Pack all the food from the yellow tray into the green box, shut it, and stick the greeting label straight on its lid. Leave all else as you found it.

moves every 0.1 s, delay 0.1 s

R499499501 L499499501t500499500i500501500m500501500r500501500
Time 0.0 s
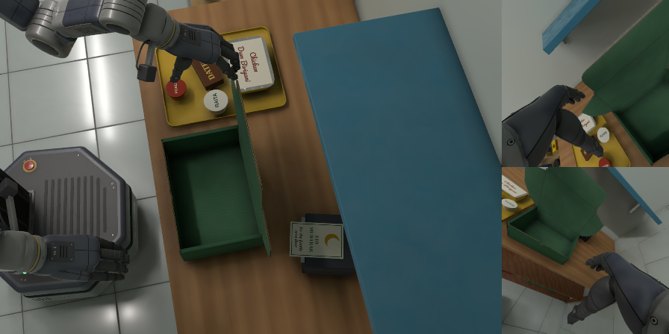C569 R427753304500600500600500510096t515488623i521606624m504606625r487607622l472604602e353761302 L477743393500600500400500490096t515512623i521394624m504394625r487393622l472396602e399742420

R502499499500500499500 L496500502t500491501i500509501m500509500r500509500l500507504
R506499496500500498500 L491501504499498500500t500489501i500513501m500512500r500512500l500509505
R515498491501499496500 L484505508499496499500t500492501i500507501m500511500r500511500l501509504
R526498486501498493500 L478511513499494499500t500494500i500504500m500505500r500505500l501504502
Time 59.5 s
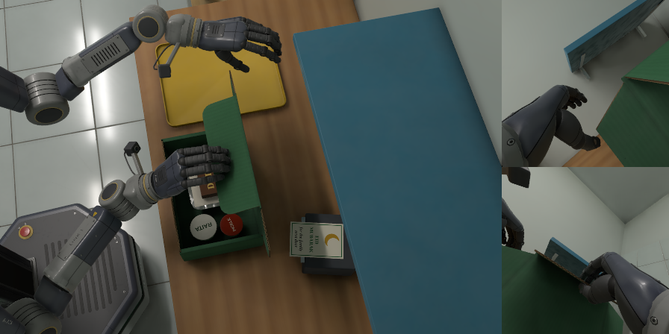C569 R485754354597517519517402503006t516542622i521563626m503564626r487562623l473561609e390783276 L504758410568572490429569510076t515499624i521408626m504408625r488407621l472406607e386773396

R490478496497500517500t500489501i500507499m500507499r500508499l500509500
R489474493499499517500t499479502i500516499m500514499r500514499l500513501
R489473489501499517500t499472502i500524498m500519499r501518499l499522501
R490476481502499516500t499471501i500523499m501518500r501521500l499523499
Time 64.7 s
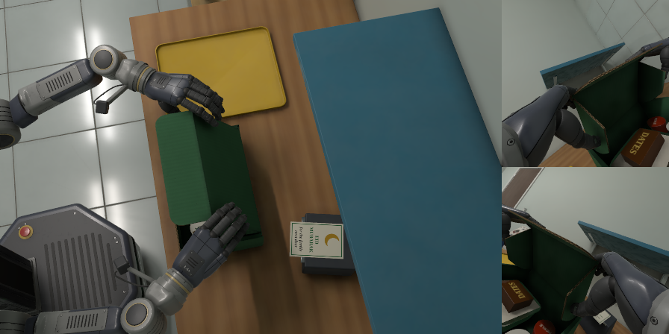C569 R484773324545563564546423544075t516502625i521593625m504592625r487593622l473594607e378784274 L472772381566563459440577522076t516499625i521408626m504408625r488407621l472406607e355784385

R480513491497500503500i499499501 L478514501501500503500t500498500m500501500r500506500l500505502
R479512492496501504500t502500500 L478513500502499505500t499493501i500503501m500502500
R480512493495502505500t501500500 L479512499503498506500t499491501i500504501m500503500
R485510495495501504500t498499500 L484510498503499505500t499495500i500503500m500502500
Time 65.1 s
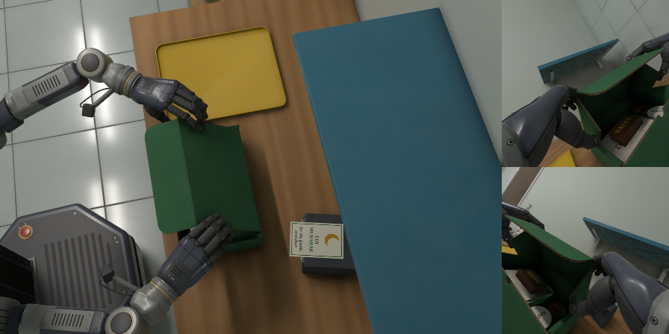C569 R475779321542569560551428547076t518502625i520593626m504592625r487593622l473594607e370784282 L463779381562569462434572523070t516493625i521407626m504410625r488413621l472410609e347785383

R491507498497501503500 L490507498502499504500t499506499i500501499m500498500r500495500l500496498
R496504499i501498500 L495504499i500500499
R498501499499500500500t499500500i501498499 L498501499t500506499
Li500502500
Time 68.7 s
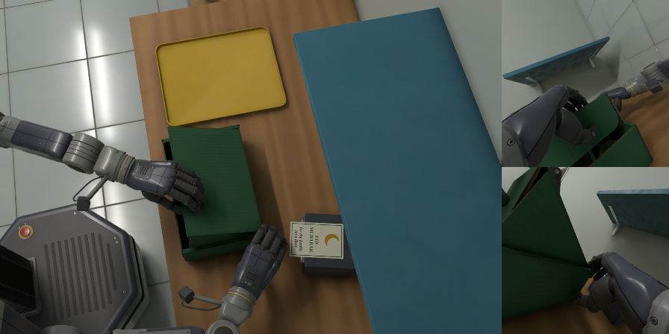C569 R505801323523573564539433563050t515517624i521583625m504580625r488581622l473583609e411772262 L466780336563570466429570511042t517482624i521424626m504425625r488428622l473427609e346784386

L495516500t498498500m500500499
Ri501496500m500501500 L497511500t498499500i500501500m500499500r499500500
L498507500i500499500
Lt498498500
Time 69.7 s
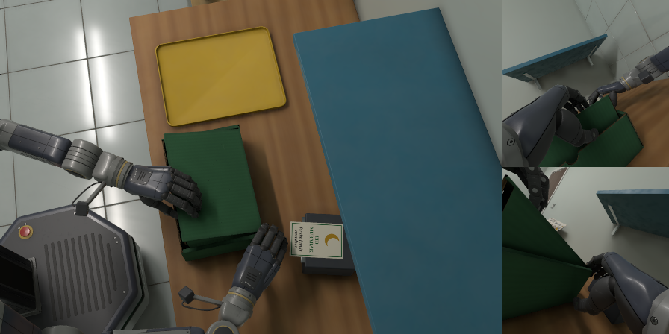C569 R505801323523573564539433563054t515513624i521583626m504581625r488582622l473584609e411772262 L464785335563570467429570511047t518485625i521423626m504423625r488426622l473427609e343784385

L487501498t499502500i500498500m500498500
Ri500494499 L487509497t499502500
L489517497
L491522497
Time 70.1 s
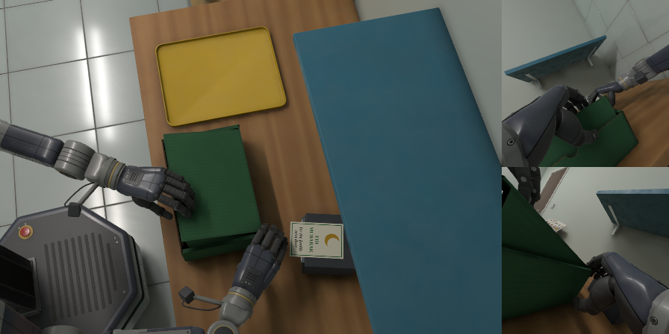C569 R505801323523573564539433563053t515513624i521581626m504581625r488582622l473584609e411772262 L460787335564570467429570511052t517487625i521420626m504420626r487422622l473424609e337784385

Ri501495500 L493522498
L495519499r501503499
L497515500r501504499
L498511500m500501499
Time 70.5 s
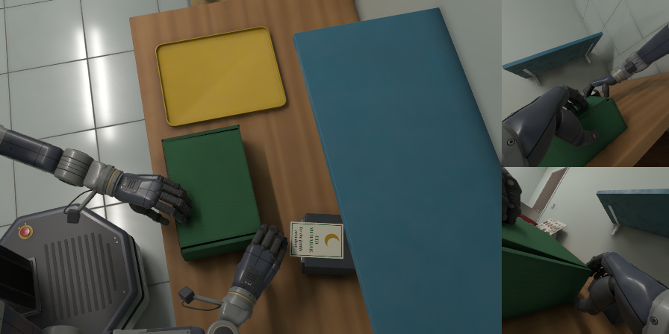C569 R505801323523573564539433563053t515513624i521581625m504581625r488582622l473584609e411772262 L458796334564570467429570511052t517488625i521421626m504420626r487421622l473424609e335783384

Ri500495500 L498508500r500505500
Ri500496500 Lr500506500
Lm500503500
L500505500r500509499
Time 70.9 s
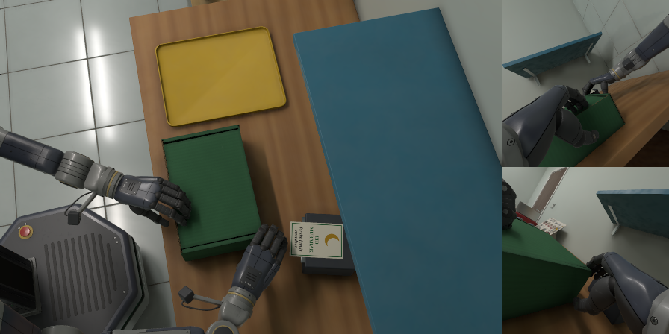C569 R505801323523573564539433563053t515513624i521581625m504581625r488582622l473584609e411772262 L457797334565569467430571511053t517488625i521421626m504419625r487420622l473424609e334783384

Lm500504500r500510499
Rt500504500i500498500m500496500r500496500l499496500
R499496500t500512500i500499500m500488500r500488500l499488500 L499500500m500504500r500511499
R501490499499500500500i500499500m500488500r500488500l500488500 L498493501
R502481498500503500500t500499500m500499500r500497500l500497500 L499480504r500511499
R503475496501507500500t500503500i500493500m500501500r500498500l500499500 L501469508m500499500
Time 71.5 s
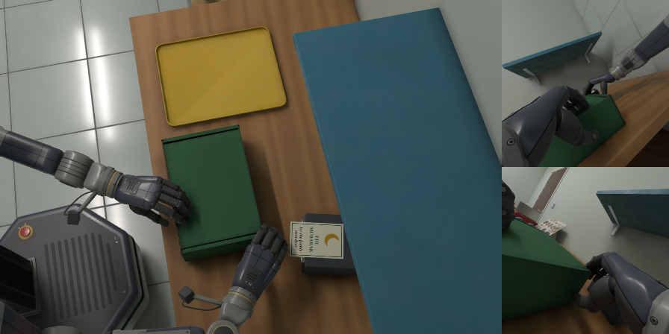C569 R506797323524574563540433563038t515522624i521580625m504571625r488571622l473573609e410772262 L457793335563570467429570511051t517488625i521421626m504423625r487430621l473424609e334783384

R502475496501510499500t500509498i500490499m500500499l500499500e487505494 L505466514500501500500t499499500r500494500l500495500
R502478496501513499500t500504500i500494500m500495500r500496500l500496500 L509470520500503500500t499501500i500498500m500496500r500488501l500493500
R503485497501514499500t500502500i500496500 L514479523501505500500r500488501l500494500
R503491498501513499500i500497501m500496501 L517489526501507500500t499500500l500497500
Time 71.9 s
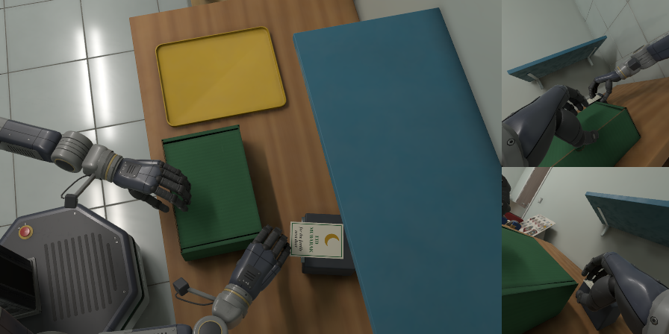C569 R508789321536573559550432553030t515526624i521572625m504569625r488569622l472571609e404776261 L461781343562570465429569514054t516488625i521419626m504419625r487420622l473418609e339784385

R503494499501513500500i500496500m500498500 L519494527501508500500
R505496501501514500500t500501500i500499500 L524496533502509500500
R506498502501516499500t500509498i500496499m500497499 L528498539503510500500
R507500502501518499500t500500501i500499500m500499500 L531499542502512500500
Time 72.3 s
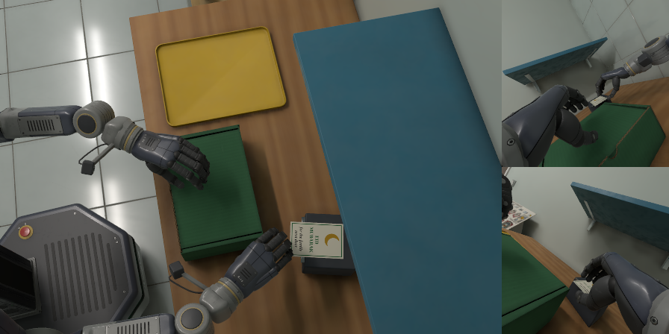C569 R510787320546572552559431542027t515526624i521569625m504567625r488568622l472570609e398779264 L470780354557572460431568524054t515488625i521419626m504419625r487418622l473416610e353785383

R508500502501519499500t500504499i500496499m500498499 L531499542502512500500
R508499502501518499500t500496501i500500501m500502500 L527498538502510500500
R507498503502516498500 L522499532502509500500
R505498503502515498500 L516499523502507500500
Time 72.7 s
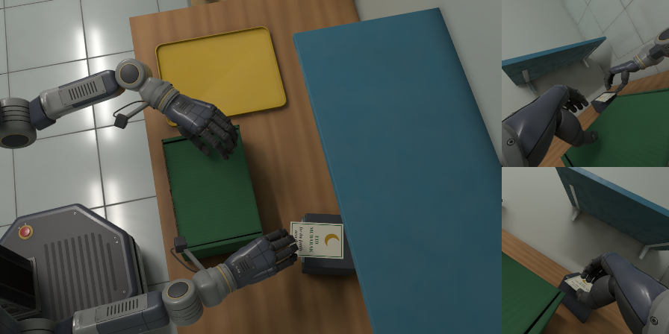C569 R515787320559570539567430524023t515529624i521567625m504566625r488568622l472570609e394781270 L483780371549573453436567537054t515488625i521419626m504419625r487418622l473416610e374780388

R504500502501514499500 L509499514
R503501501500513500500i500500499 L504500508501502500500
R502502500500512499500 L502500506
R501502500501511499500 L501499503
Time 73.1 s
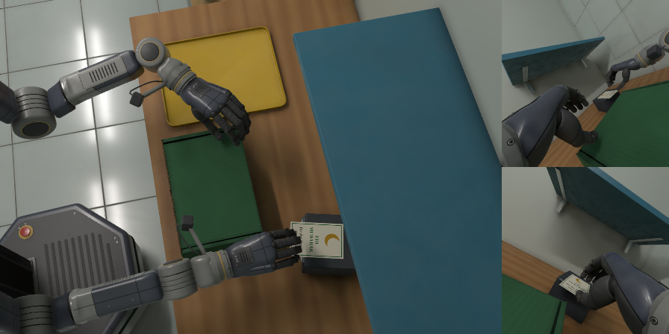C569 R517787321567569528569429509025t515527624i521567625m504568625r488568622l472570609e391783284 L487780377547574451438567542054t515488625i521419626m504419625r487418622l473416610e379778391

R500503500501511500500e494499529
R500502500500509500500
R499502499500506499500
R499501499500503500500
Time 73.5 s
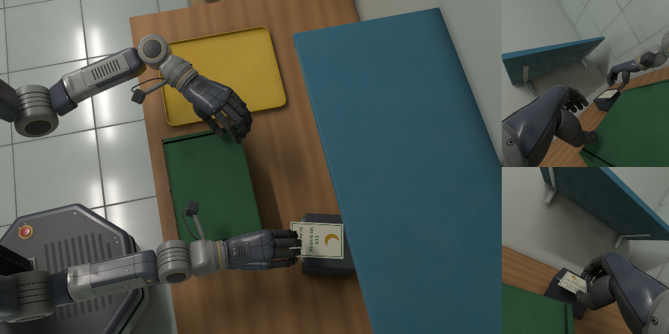C569 R518788321571568519569428498026t515527624i521567625m504568625r488568622l472570609e388782294 L487780378547574451438567542054t515488625i521419626m504419625r487418622l473416610e379778391

R499500500
R500499499500501500500
hold
hold
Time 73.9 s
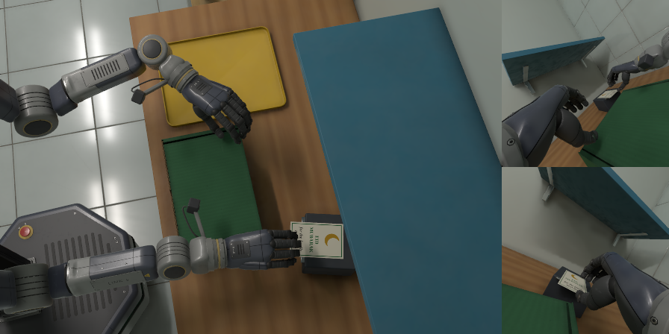C569 R518789321571568517569428497026t515527624i521567625m504568625r488568622l472570609e388782296 L487780377547574451438567542054t515488625i521419626m504419625r487418622l473416610e379778391

R499502500
R499505500
R501510500
R502513499
